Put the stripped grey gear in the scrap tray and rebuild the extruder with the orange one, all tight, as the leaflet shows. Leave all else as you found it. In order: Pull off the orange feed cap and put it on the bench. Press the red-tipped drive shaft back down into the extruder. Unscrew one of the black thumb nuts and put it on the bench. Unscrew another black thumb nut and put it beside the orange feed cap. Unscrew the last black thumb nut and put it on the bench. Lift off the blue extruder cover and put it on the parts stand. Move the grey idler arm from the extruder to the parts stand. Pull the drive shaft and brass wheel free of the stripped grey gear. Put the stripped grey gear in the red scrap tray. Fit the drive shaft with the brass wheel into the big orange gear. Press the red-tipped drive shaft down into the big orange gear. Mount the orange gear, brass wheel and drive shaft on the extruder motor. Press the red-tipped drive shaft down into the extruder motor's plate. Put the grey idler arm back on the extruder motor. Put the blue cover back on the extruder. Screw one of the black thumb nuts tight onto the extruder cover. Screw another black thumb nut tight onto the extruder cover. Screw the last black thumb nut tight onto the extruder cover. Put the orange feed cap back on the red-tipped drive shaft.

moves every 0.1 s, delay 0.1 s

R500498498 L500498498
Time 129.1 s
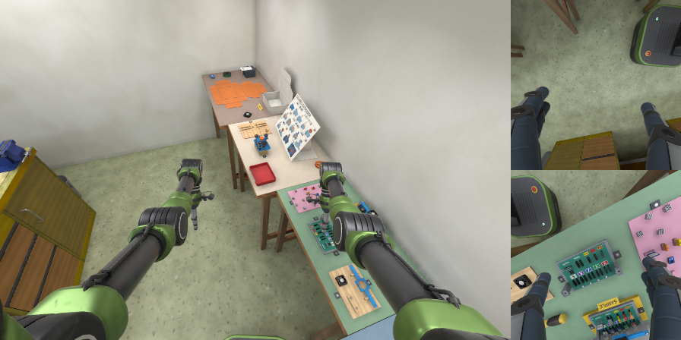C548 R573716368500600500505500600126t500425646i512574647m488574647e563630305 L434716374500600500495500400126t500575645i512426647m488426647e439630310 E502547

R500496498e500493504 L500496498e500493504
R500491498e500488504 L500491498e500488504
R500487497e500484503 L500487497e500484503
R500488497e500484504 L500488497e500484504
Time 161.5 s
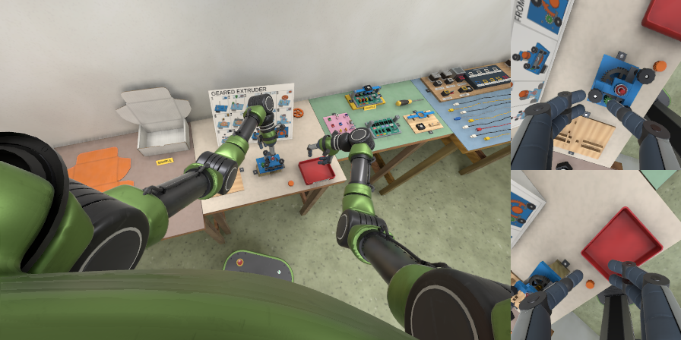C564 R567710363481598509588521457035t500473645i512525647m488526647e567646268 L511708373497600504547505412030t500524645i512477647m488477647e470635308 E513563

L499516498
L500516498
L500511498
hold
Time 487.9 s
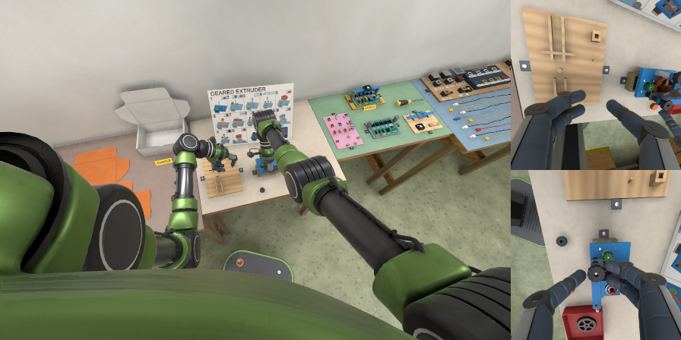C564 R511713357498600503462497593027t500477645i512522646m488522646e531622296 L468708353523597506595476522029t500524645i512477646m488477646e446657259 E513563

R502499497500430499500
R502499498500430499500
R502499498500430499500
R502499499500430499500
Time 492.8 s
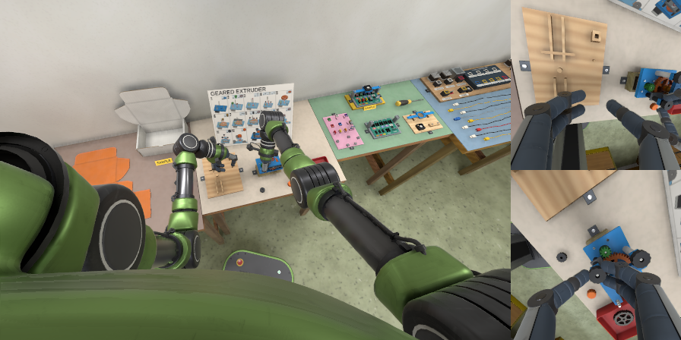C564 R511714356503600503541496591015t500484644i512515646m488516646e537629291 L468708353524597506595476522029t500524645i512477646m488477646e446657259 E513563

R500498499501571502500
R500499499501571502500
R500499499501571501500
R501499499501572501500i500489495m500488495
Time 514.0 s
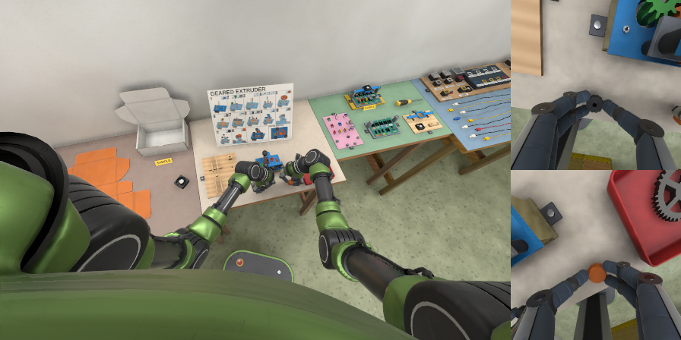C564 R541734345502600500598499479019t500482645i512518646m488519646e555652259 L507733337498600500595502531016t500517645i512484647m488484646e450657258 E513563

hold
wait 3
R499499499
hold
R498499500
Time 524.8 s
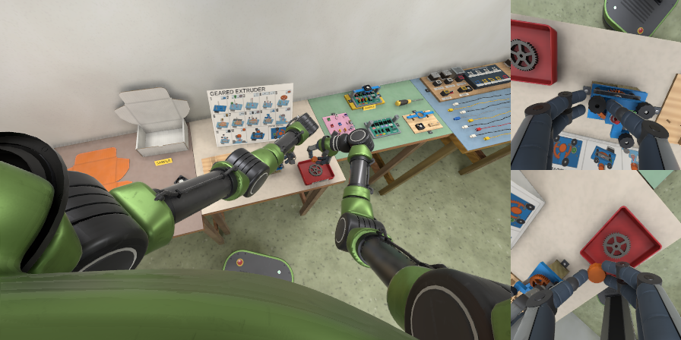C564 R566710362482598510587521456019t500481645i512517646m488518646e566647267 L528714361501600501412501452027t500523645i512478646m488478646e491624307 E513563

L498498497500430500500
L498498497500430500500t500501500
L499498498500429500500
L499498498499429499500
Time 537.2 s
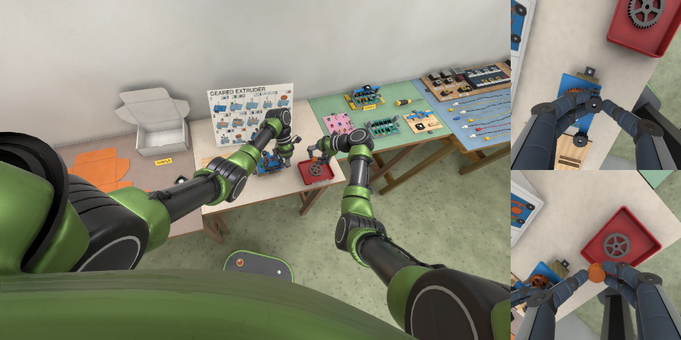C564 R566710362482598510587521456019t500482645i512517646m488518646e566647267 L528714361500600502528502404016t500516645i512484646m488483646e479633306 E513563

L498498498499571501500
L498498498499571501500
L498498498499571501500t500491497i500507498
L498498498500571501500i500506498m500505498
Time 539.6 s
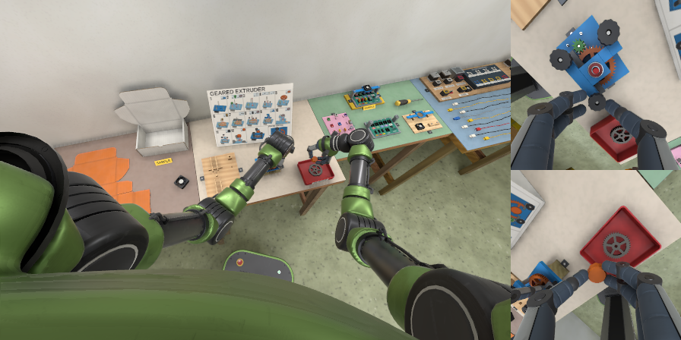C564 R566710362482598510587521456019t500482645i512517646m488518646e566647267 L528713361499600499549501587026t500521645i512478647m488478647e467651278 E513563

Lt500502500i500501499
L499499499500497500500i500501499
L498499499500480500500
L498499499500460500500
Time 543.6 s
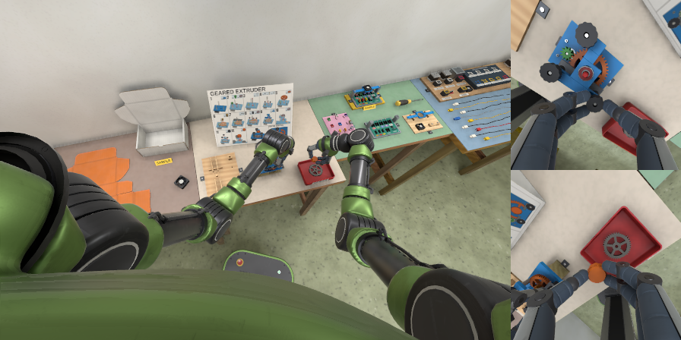C564 R566710362482598510587521456019t500482645i512517646m488518646e566647267 L528713361500600499569501572016t500518644i512484646m488485646e466651279 E513563

L500499499500506500500t500491497i500508497m500506498
L499499499500524500500
L499499499500544500500i500509497m500507498
L499499499500559500500
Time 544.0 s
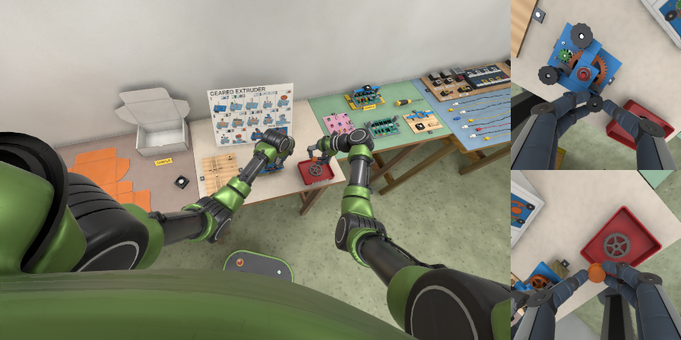C564 R566710362482598510587521456019t500482645i512517646m488518646e566647267 L528714361499600499578501562016t500517644i512484646m488485646e465651279 E513563

L500499499500566499500
L500499499500569499500t500489496i500510497m500507497
L500499499500571499500t500488496m500508497
L500499499500571499500
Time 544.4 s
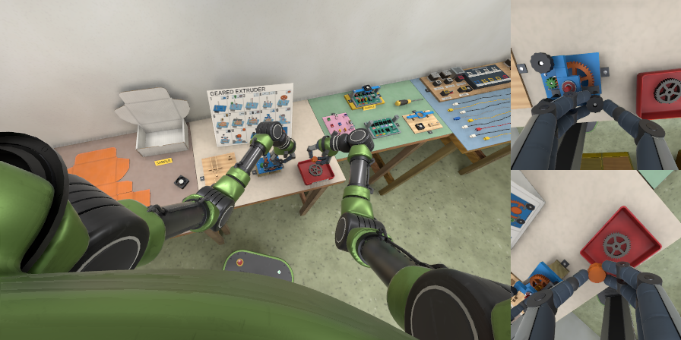C564 R566710362482598510587521456019t500482645i512517646m488518646e566647267 L528714361498600501599502484015t500517644i512485646m488486646e468647289 E513563

L500498498499571499500
L499498498499571499500t500489496
L499498498499571500500
L499498498499571500500t500491497i500509497m500507498
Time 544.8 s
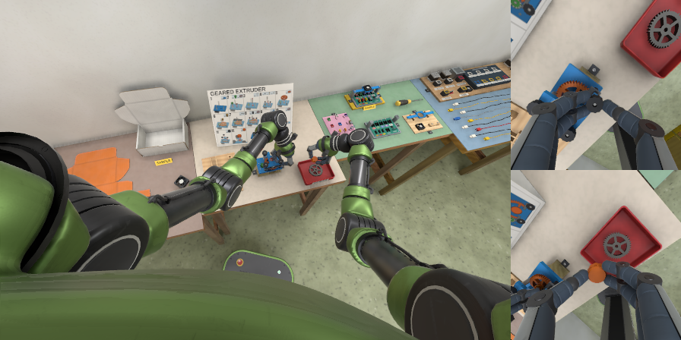C564 R566710362482598510587521456019t500482645i512517646m488518646e566647267 L528714361500600502557502418015t500517644i512484646m488485646e475638301 E513563

L499498498499571501500
L499498498499571501500m500506498
L499498498499571501500t500492497i500508497
L499498498499571501500
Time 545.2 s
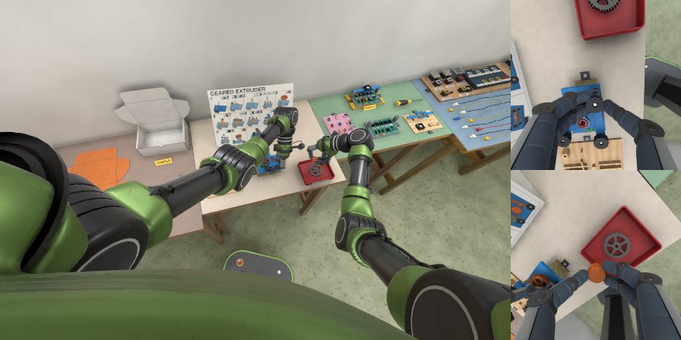C564 R566710362482598510587521456019t500482645i512517646m488518646e566647267 L528714361501600502490502400015t500517645i512484646m488485646e483629309 E513563

L499498498500571501500
L499498498500572501500t500491497
L499498498500572501500t500489496i500508497m500507497
L497498499501571502500t500488496m500509497
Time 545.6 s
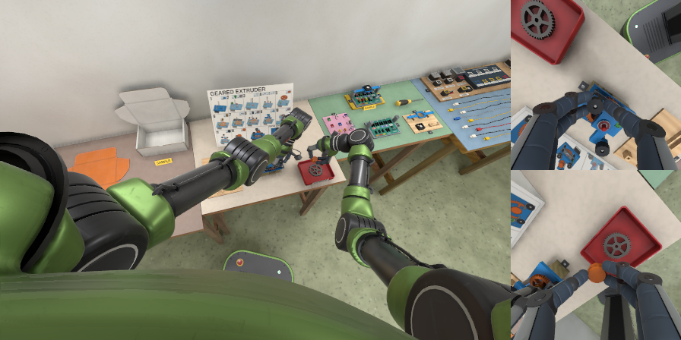C564 R566710362482598510587521456019t500482645i512517646m488518646e566647266 L528714361502600500422502438016t500519645i512488645m488483646e491622310 E513563

L496499501502571501500t500487495i500505498m500513495
L496500504502571501500
L496499508503572500500t500489496m500511497
L498499511503572500500t500494498i500500501m500508498
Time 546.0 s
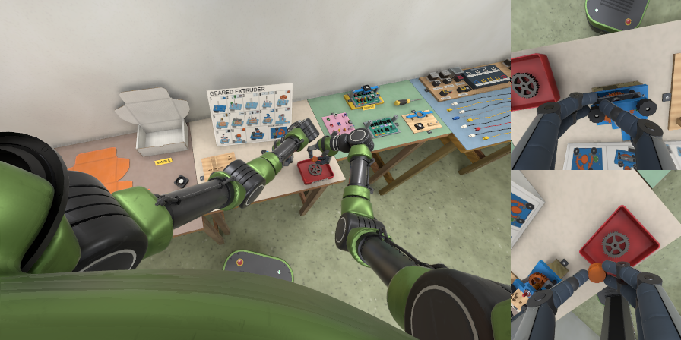C564 R566709363482598510587521456019t500482645i512517646m488518646e566647269 L527714360501600498401502512007t500513643i512494643m488485645e488633300 E513563

L500499509503572499500t500495499i500498501m500507498
L503499509503572499500t500497499m500507498
L506499508503572499500t500498500i500497501m500506498
L506498506503572499500t500499501i500497502m500505499
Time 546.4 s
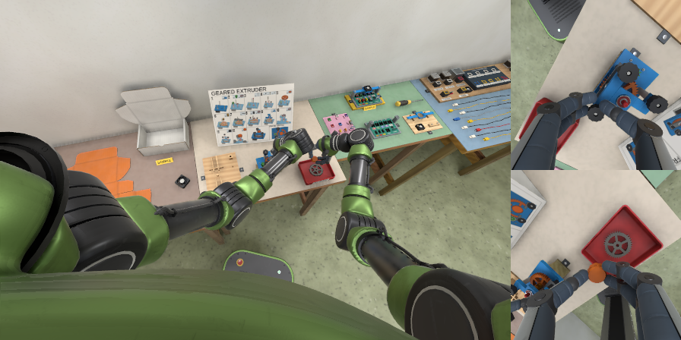C564 R567710363482598510587521456019t500482645i512517646m488518646e567647268 L527714361500600497449503586009t500513643i512492644m488483646e478646286 E513563

L508498504502571498500t500500501i500497502
L508498503502570498500m500505499
L507498501502567498500t500498499i500499500m500503499
L506498500503550498500t500497499i500504498m500501500
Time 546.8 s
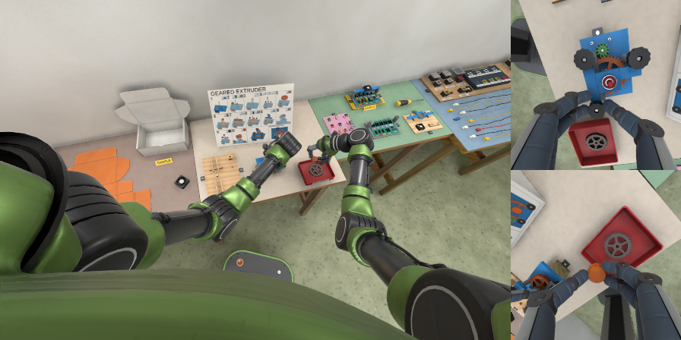C564 R566710362482598510587521456019t500482645i512517646m488518646e567647267 L527714361498600497516503599019t500519646i512483648m488484647e471650280 E513563

L503499499502530498500t500496499m500499500
Lt500498499i500510497m500497500
Lt500500499i500508497m500495500
Lt500501499i500507497m500494500
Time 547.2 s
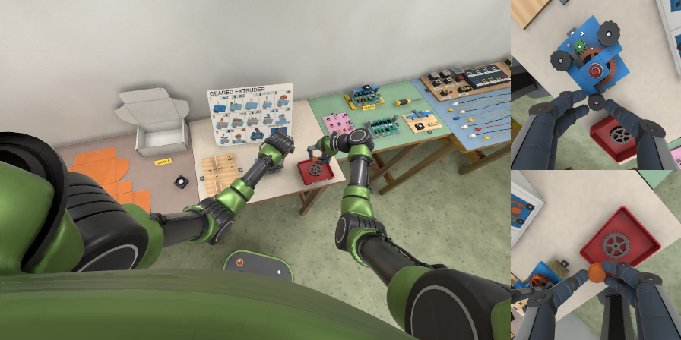C564 R566710362482598510587521456019t500482645i512517646m488518646e566647267 L528713361499600499549501587023t500521646i512478648m488482647e466651279 E513563

Lt500502499i500502497m500496500
Lt500503500
Lt500503500i500501498
Lt500501500
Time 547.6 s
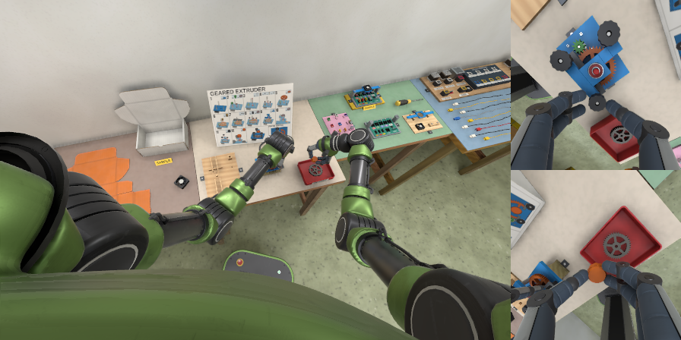C564 R566710362482598510587521456019t500482645i512517646m488518646e566647267 L528714361500600499549501587029t500524645i512478646m488478647e466651278 E513563

L499499499500491500500
L499498499500471500500t500499500
L499498499500451500500
L499498500501438500500i500500501
L499498500501432501500i500499501
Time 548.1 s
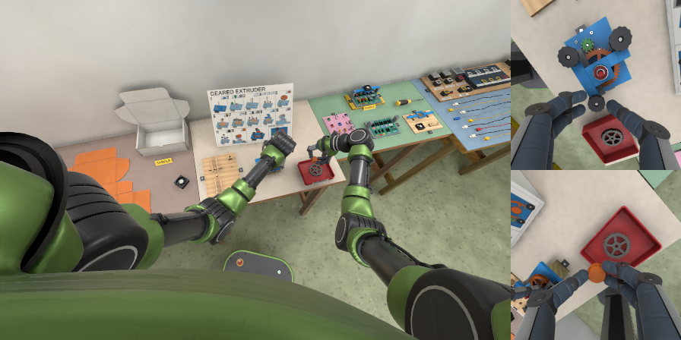C564 R566710362482598510587521456019t500482645i512517646m488518646e566647267 L528713361500600498526502597028t500524645i512479646m488478647e468651278 E513563

L499498500501430501500
L500498500501429501500
L499498500501429500500
L499498499501430500500
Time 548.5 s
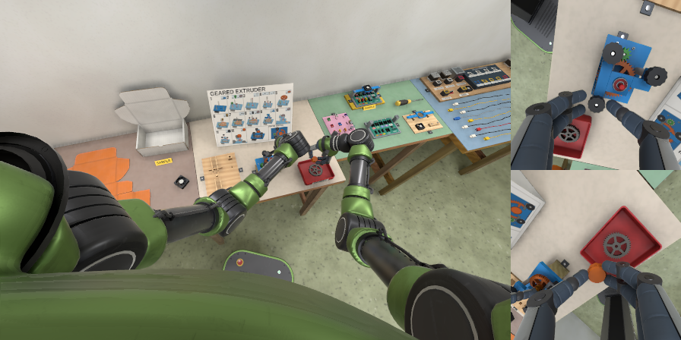C564 R566710362482598510587521456019t500482645i512517646m488518646e566647267 L527713361501600498451502587028t500523645i512478647m488478647e477646284 E513563

L498499499500430501500
L498499499500430501500
L498499499500430501500
L498499498500438501500t500496500i500505500m500505500
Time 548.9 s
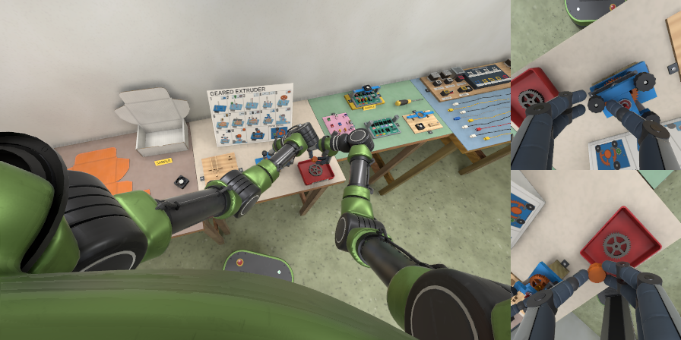C564 R566710362482598510587521456019t500482645i512517646m488518646e566647267 L528713361502600500403502525028t500523645i512478647m488478647e486637295 E513563

L497499498499457501500
L498499498499477500500i500505500m500505500
Li500501500m500501500
Lt500495498i500505498m500505498
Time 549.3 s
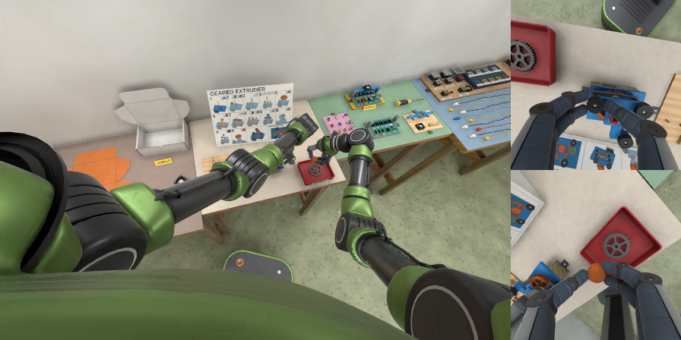C564 R566710362482598510587521456019t500482645i512517646m488518646e566647266 L527714361500600500405500469021t500520645i512482647m488482647e491627304 E513563

Lt500486495i500511496m500512496
Lt500478490i500517493m500518493
hold
L499498499500502500500t500482492i500512495m500515494
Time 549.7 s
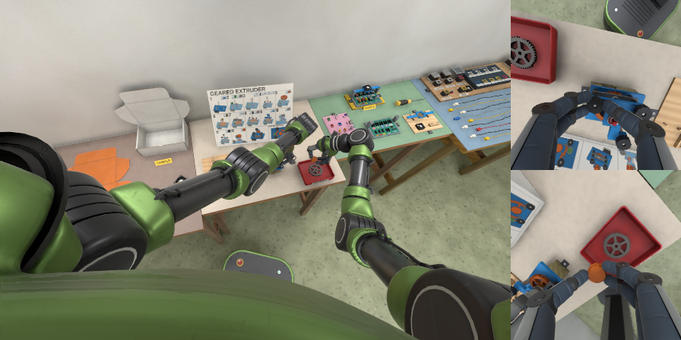C564 R566710362482598510587521456019t500482645i512517646m488518646e566647266 L527714361501600500406501467014t500517644i512487645m488484646e491627305 E513563

L499498499500518500500t500489496i500507497m500511496
Rt500505499i500495498m500492497 L499498499501540500500i500507498
L499498499501558500500
L499498500501567500500t500486495i500509497m500512496
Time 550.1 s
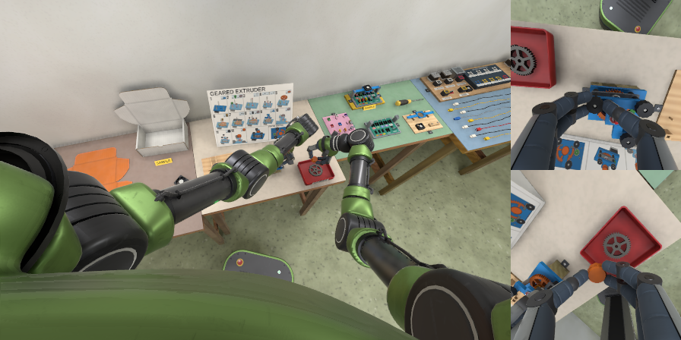C564 R566710362482598510587521456019t500481645i512517646m488518646e566647266 L527714361501600500400501491015t500517644i512486645m488484646e488633299 E513563

L499498500500570500500t500485494i500510496m500513495
L500498500501571500500
L500498500501571500500m500512495
L500498500502571500500t500486495m500511496
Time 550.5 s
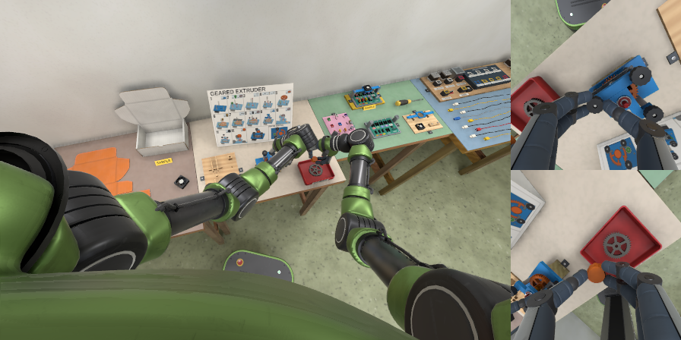C564 R566710362482598510587521456019t500481646i512516645m488517646e566647267 L527714361501600498423502564015t500517644i512486645m488485646e480643288 E513563

L501498500502571500500i500509497
L501498499502571500500
L500499499501570500500t500487495i500511496m500509497
L500499499501568499500t500488496i500510496m500507497
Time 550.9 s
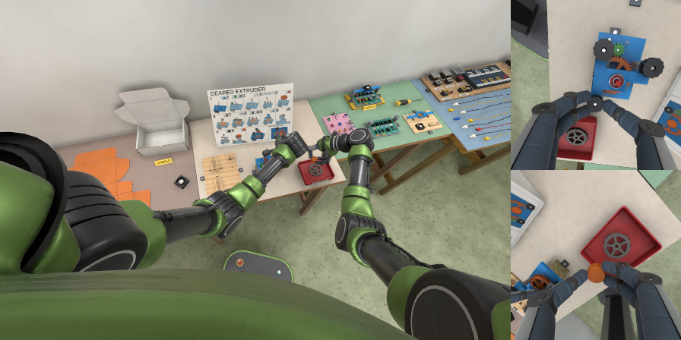C564 R566710362482598510587521456019t500481646i512516645m488517646e566647267 L528714361500600498483502599015t500517644i512485646m488486646e473649281 E513563

Rt500507498i500497499m500494498 L500498500501553499500t500495498i500505498m500503499
L498497500501533499500t500501500i500501500m500498500
L498496500t500502500i500501500m500496501
Lt500503500i500499500m500494501
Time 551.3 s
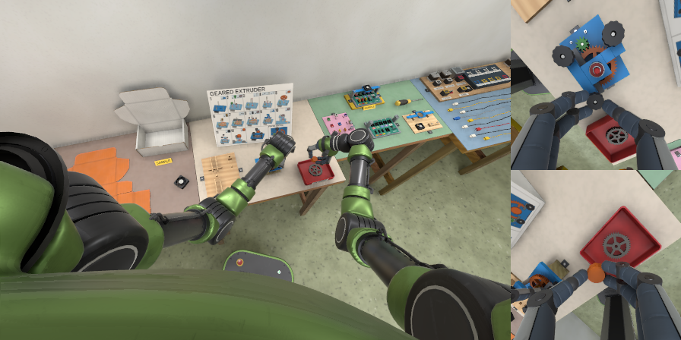C564 R566710362482598510587521456019t500481646i512517646m488517646e566647267 L528713361499600499545501589016t500518644i512482647m488488645e467651278 E513563

L498498499500502500500t500503500i500499499m500495500
hold
Lt500501500i500497500m500496500
Lm500496501
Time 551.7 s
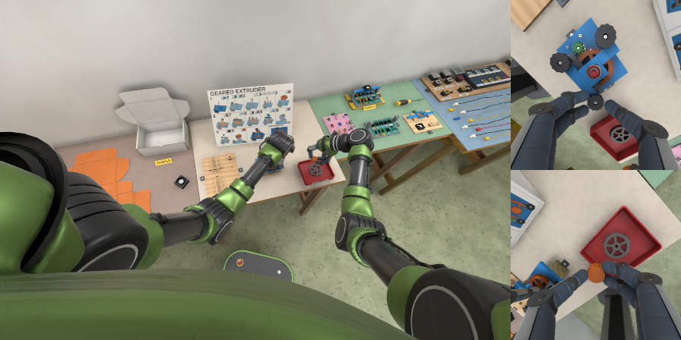C564 R566710362482598510587521456019t500481646i512517646m488517646e566647267 L528713362499600499550501587022t500521645i512481646m488483646e467651278 E513563

Lt500501501m500496501
hold
Li500499500
hold
L499500499500494500500
L499499499500475500500
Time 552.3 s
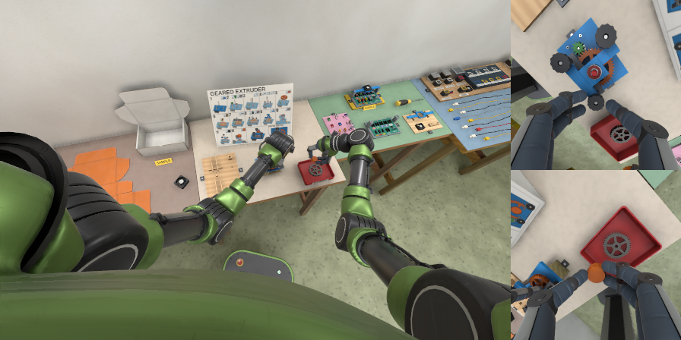C564 R566710362482598510587521456019t500481646i512517646m488517646e566647267 L528713361499600499550501587027t500523646i512479646m488479646e466651278 E513563

L499499499500455500500
L499498499500440500500
L499498500501433500500
L500498500501430500500
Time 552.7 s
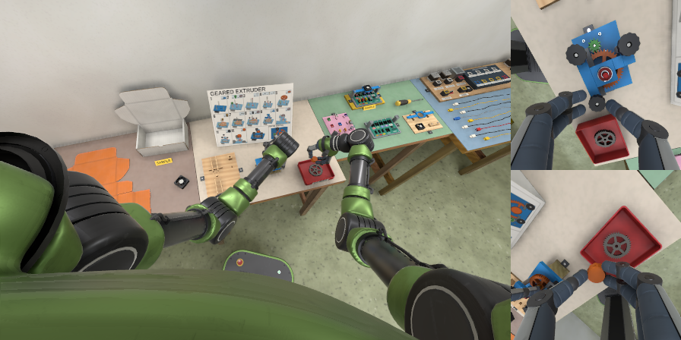C564 R566710362482598510587521456019t500481646i512517646m488517646e566647267 L528713361500600498503502600027t500523646i512478646m488479646e471649280 E513563

L500498500502430500500
L499498500501430501500
L498499500501430501500
L498499499500430501500
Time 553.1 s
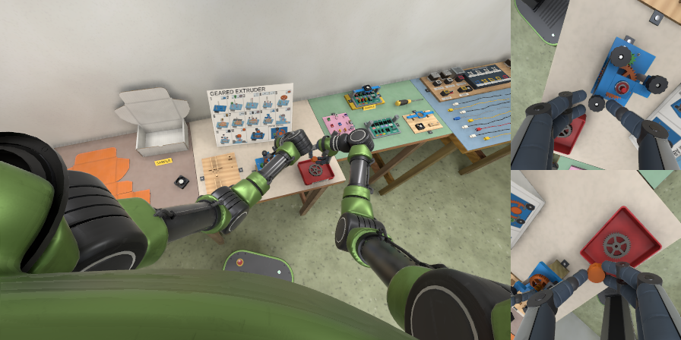C564 R566710362482598510587521456019t500481646i512517646m488517646e566647267 L528713361501600499438502579027t500523646i512478646m488479646e478645286 E513563

L498499499500430501500
L499498499500430501500
L499498498500430500500
L498498498500430500500
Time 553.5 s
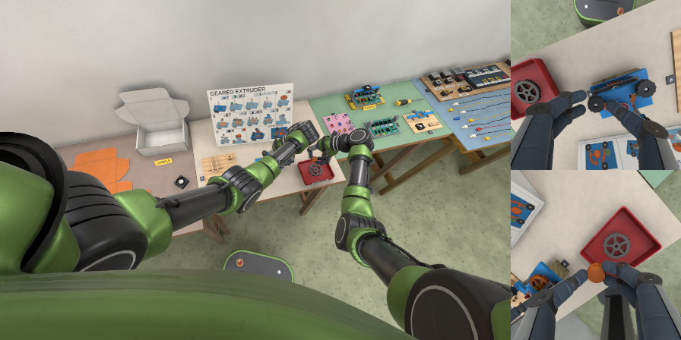C564 R566710362482598510587521456019t500481646i512517646m488517646e566647267 L528713361501600500401501510027t500523646i512478646m488479646e488634297 E513563

L497498498499430500500
L497498498499430500500
L498498498499430500500
L498499498499430500500
